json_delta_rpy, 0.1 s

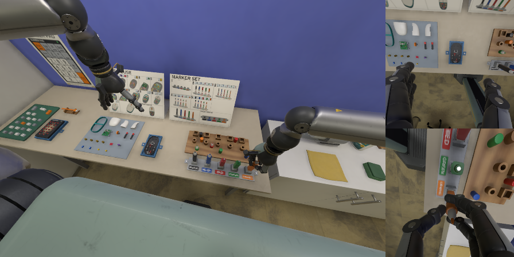R 401 -229 124, 0 -1 -100, 96 28 0, 18, tips 0 -15 144, 23 0 144, 0 20 147, -23 -1 144. L 447 378 330, 0 0 -100, 0 -100 0, 126, tips 0 76 145, 23 -74 147, 0 -74 147, -23 -74 147. Base. Camera 126 16 708, 57 12 -81, 21 -98 0

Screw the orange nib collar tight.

{"right": {"position": {"x": 0.2, "y": -0.2, "z": -0.4}, "grip": 0.15}}
